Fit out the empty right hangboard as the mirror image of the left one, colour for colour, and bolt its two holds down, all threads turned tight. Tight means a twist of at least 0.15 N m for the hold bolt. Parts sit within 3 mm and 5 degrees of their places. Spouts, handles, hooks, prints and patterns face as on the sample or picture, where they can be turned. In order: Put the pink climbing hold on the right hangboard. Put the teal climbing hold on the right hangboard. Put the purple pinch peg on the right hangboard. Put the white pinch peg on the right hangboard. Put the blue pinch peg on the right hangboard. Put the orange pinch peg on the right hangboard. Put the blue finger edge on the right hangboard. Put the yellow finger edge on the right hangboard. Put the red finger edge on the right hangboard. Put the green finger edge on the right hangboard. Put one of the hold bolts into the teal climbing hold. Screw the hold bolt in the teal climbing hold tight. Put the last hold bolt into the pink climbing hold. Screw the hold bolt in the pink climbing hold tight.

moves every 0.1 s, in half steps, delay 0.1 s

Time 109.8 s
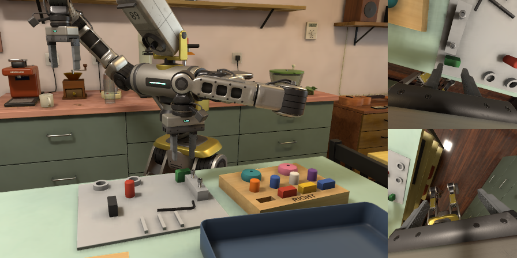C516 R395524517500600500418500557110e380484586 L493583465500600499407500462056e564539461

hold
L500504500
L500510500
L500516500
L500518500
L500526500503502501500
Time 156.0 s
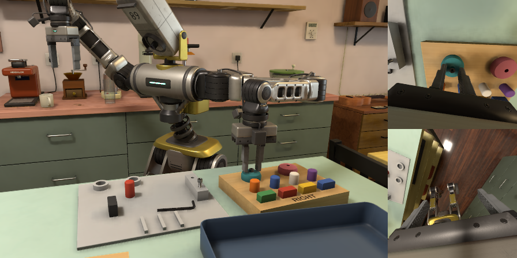C516 R395524517500600500418500557110e380484586 L540587454500600500594500535027e594538502

L500500500500400500500
L500500500500400500500e499500498
L500500500500400500500
L500500500500400500500
L500500500500400500500e499502498
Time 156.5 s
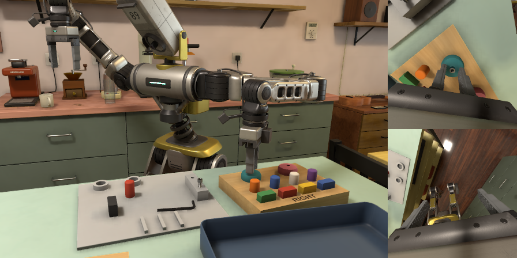C516 R395524517500600500418500557110e380484586 L540587454500600500527500596027e594537502

L500500500500400500500
L500500500500400500500
L500500500500400500500
L500500500500400500500e499502498
L500500500500400500500
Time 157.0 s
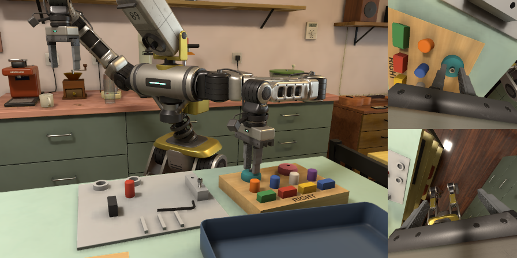C516 R395524517500600500418500557110e380485586 L540587454500600500446500584027e594536502

L500500500500400500500
L500500500500400500500
L500500500500400500500e500502500
L500500500500400500500
L500490500500424500500
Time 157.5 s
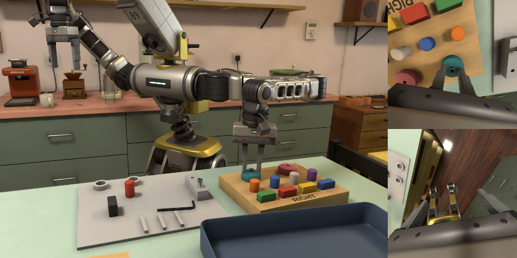C516 R395524517500600500418500557110e380485586 L540587454500600500400500507027e594536502

L500474500500462500500
L492468497
L476472491
L466482487502494499500
L460492485502480499500
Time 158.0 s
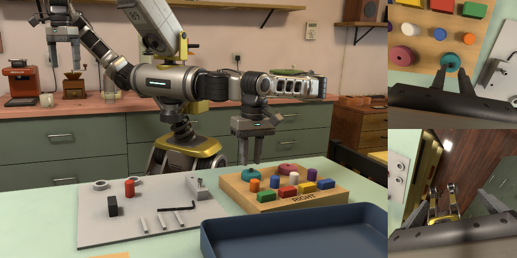C516 R395524518500600500418500557110e380485586 L538581453500600500404500471027e593536499

L460498485500470500500
L466500487500466500500
L468502488500464500500
L470504487500464500500
L470502487500464500500
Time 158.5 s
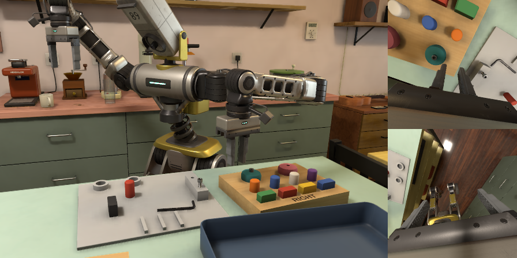C516 R395524517500600500418500557110e380485586 L528580449500600501415500447027e588536488

L469502490500464500500
L469502490500464500500
L471502489500464500500
L471502489500466500500
L471502489500466500500
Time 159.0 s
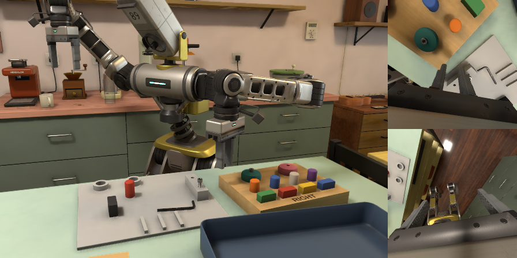C516 R395524517500600500418500557110e380485586 L520580446500600501438500422027e583537479

L470502487498464501500
L468502488498464501500
L468502488500464500500
L470502487500464500500
L468502488500470500500e474500472
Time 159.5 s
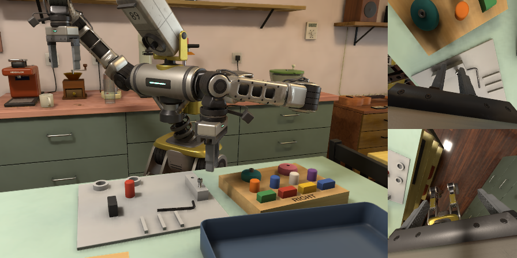C516 R395524517500600500418500557110e380485586 L511581443500600500467500406027e577538471

L466502489500478500500e474498472
L473502490500486500500e479500479
L487502495e491502489
Le498500496
hold
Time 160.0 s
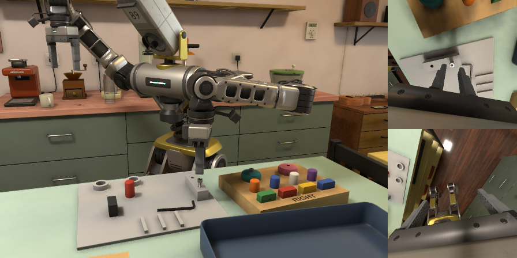C516 R395524517500600500418500557110e380484586 L504582441500600500485500401027e571539466

hold
L501516502
L501532502
L503536501
L502528499
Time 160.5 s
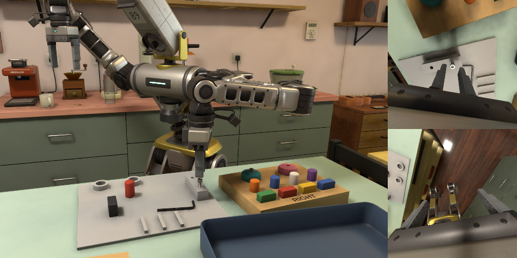C516 R395524517500600500418500557110e380484586 L504585441500600500485500401027e572539466

L500516500
hold
hold
hold
L500498500500500500473
hold
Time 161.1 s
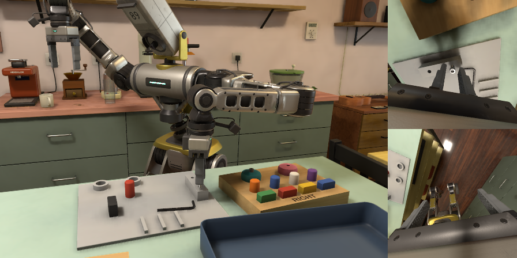C516 R395524517500600500418500557110e380484586 L505589441500600500485500401027e572540467

L500500500
hold
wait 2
L500492500
L500476500
L500462500
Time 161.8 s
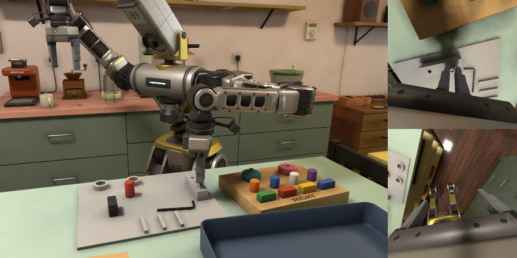C516 R395524517500600500418500557110e380484586 L505588441500600500485500401012e572539467

L500454500
L500450500500498500500
L503444501
L513448505500494500500
L527458512500488500500
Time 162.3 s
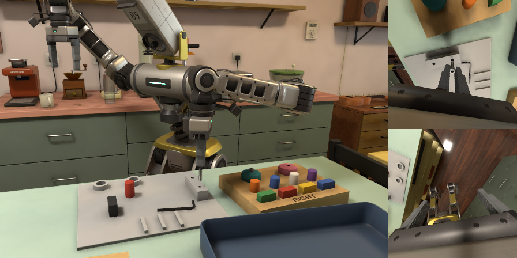C516 R395524517500600500418500557110e380484586 L505576441500600500486500401012e571538466

L546474518500480500500
L559488523500472500500
L566496525500466500500
L569498525502464499500
L570500527502464499500
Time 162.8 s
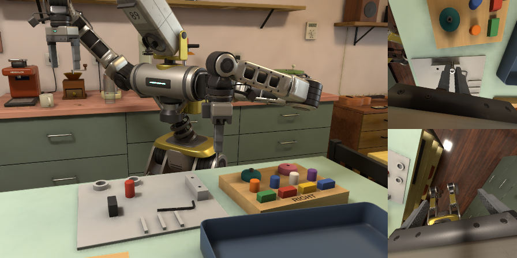C516 R395524517500600500418500557110e380484586 L518569446500600499507499400012e580537475

L568500528500464500500e543506564
L567500526500464500500e537506571
L569500525500464500500e533496577
L569500525502464499500e531482582
L567500526502464499500e526472585
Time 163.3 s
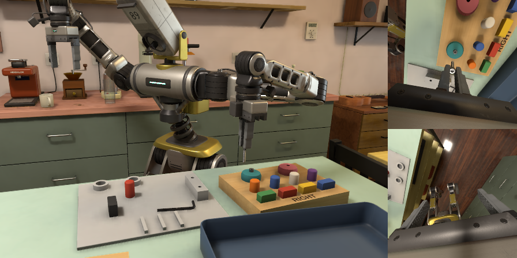C516 R395524517500600500418500557110e380484586 L537569453499600500540500408012e592537495

L569500525500464500500e518458593
L570500527500464500500e510452592
L570500527499464498500e501452588
L569500525499464498500e497466580
L569502525500470500500
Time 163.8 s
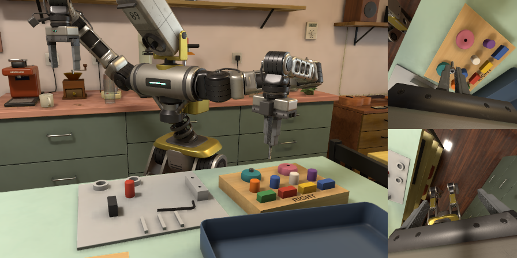C516 R395524517500600500418500557110e380485586 L556569460500600500569500427012e596526519

L565504525500478500500
L548512518500488500500
L524524509
L507524501
L500512500
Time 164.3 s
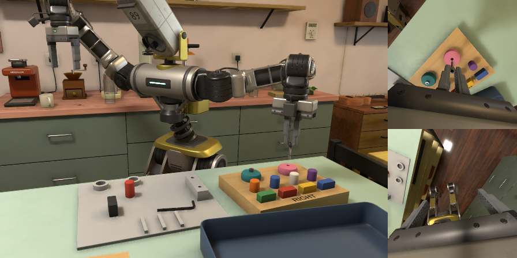C516 R395524518500600500418500557110e380485586 L570572465499600500580500441012e595524533

hold
hold
hold
L498506501
L496514502
L496516502
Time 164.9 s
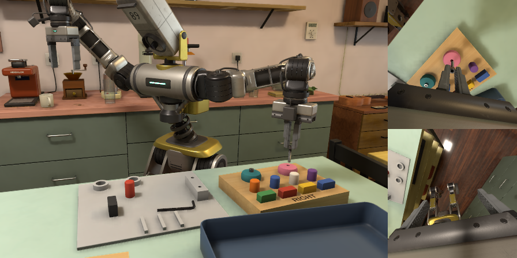C516 R395524517500600500418500557110e380485586 L570574465500600500580500440012e595524533

L498516501500498500500
L500520500e501508497
L500526500e501508497
L500530500e501510497
L500530500e500506496
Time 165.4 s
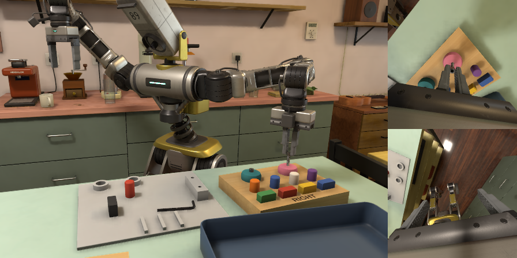C516 R395524517500600500418500557110e380484586 L569581466500600500581500441012e595526533

L500524500
L500516500
L500510500
L500508500
hold
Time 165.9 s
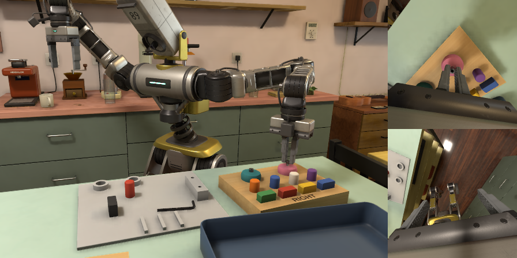C516 R395524517500600500418500557110e380484586 L569586466499600500581500441012e595527533

hold
hold
L500504500500544500500
L500504500500588500500e502510499
L500504500499604498500
L500504500499604498500e502514499
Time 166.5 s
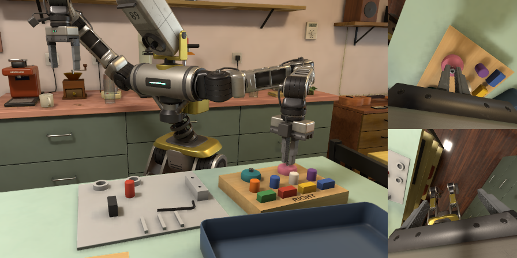C516 R395524518500600500418500557110e380484586 L569586466499600500559500419012e596527533

L500504500500606500500
L498504501500606500500e502514499
L499504503499606498500
L499504503500606500500e502512504
L499504503500606500500
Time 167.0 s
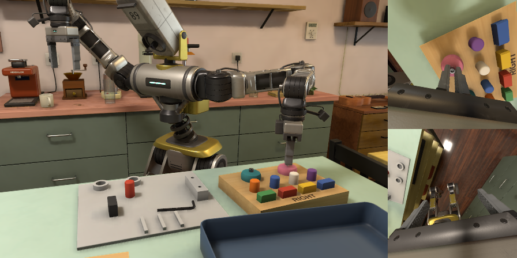C516 R395524517500600500418500557110e380484586 L569586465500600500457500410012e596531532

L499504503500606500500e501510502
L499504503500606500500
L499504503500606500500e501512502
L500504504500606500500
L500504504500606500500e500510504
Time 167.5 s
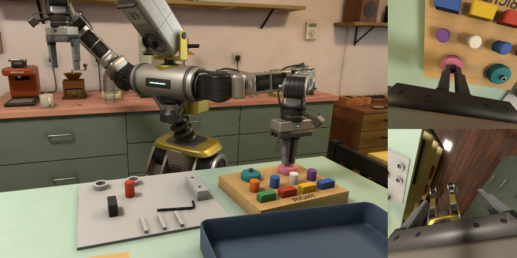C516 R395524517500600500418500557110e380485586 L569586465500600500403500475012e596532532

L502504504500606500500
L502504504500606500500e500512500
L502504504502606499500
L502504504502606499500e501504502
L502504504502606499500
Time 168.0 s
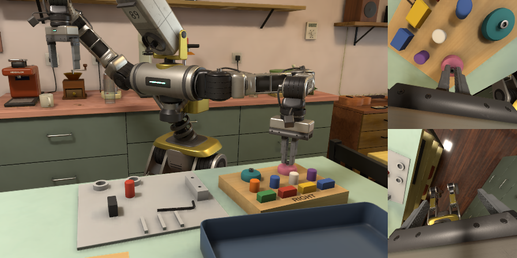C516 R395524517500600500418500557110e380484586 L569586465500600500426500567012e596534532

L503504503502604499500e502512504
L503504503500604500500
L503504503500606500500
L503504503499606498500e499510498
L503504501499606498500
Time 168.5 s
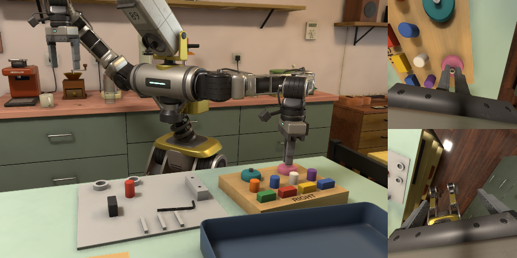C516 R395524517500600500418500557110e380485586 L569586465499600500514500599012e596536532

L503504501500606500500
L503504501500606500500e501508502
L503504501500604500500
L503504501500604500500
L503504501500606500500e503504501
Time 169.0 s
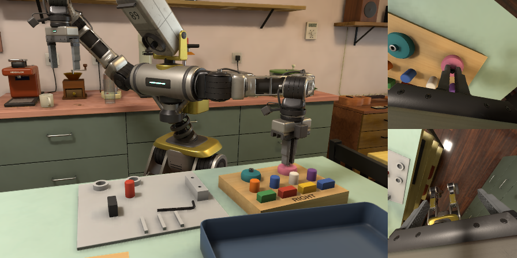C516 R395524518500600500418500557110e380485586 L569586466500600500590500544012e596538532

L503504501500600500500
L502504499500562500500
L500504500500522500500
hold
hold
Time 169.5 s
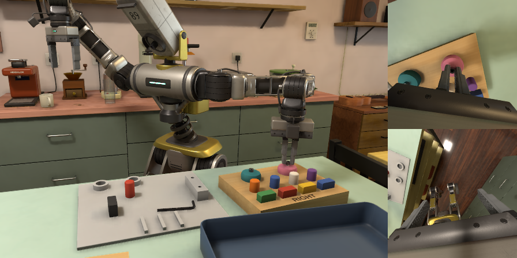C516 R395524518500600500418500557110e380484586 L569586466500600500598500479012e596538532

L500504500500502500510
L500504500500502500509
hold
hold
L500500500498474501500e501504502
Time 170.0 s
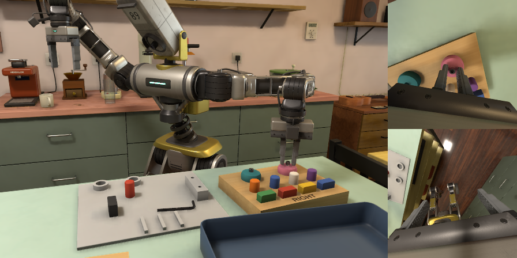C516 R395524517500600500418500557110e380485586 L569586466500600500598500478021e596538532

L500500500500432500500e501502502
L501500502500404500500
L500500500500394500500e500498500
L500500500500392500500
L502500499500392500500e500498500
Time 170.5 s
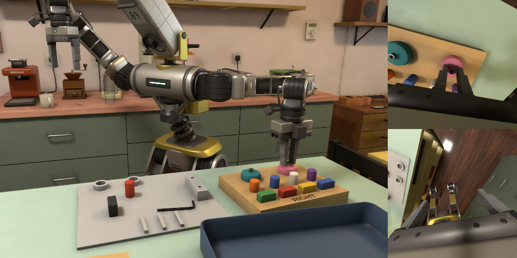C516 R395524518500600500418500557110e380485586 L569586466500600500587500549021e596538532

L502498499500392500500
L500498500500392500500e500496500
L500500500500394500500
L500500500500394500500e500498500
L500500500500392500500
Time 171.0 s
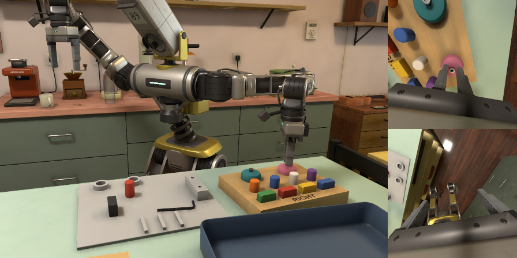C516 R395524517500600500418500557110e380485586 L569586466500600500506500600021e596536532

L500500500500392500500
L500500500500392500500e500492504
L500500500500392500500
L500498500500392500500e500496500
L500498500500392500500
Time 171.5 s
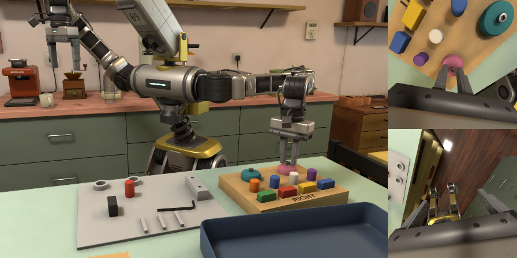C516 R395524517500600500418500557110e380485586 L569586466500600500413500549021e596534533

L500502500500394500500e500496500
L500502500500394500500
L500500500500392500500e499496498
L498498501500392500500
L499498498500392500500
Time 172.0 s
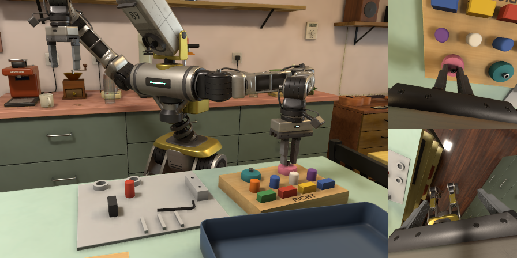C516 R395524517500600500418500557110e380484586 L569586466500600500412500453021e596532533

L500500500500392500500e499490503
L500500500500394500500
L500500500500394500500e499496498
L500500500500392500500
L500500500500392500500
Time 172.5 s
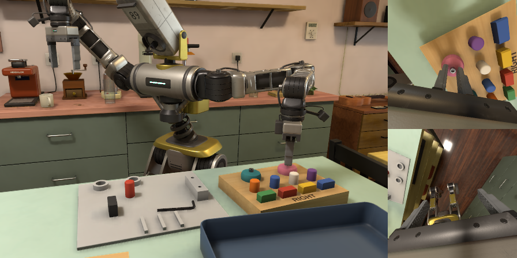C516 R395524517500600500418500557110e380484586 L569586466500600500493500400021e596529533

L500498500500416500500e499492503
L500500500500460500500
L500500500500490500500
hold
hold
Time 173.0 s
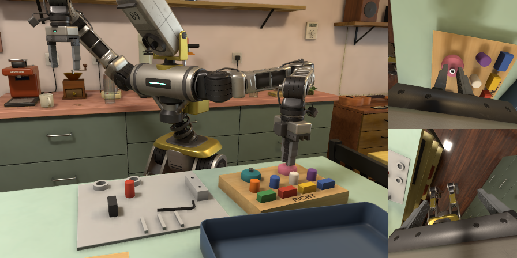C516 R395524517500600500418500557110e380485586 L569586466500600500531500405021e596528533

L500500500500500500479
hold
hold
hold
L500500500500524500500
L500500500500568500500e501510497
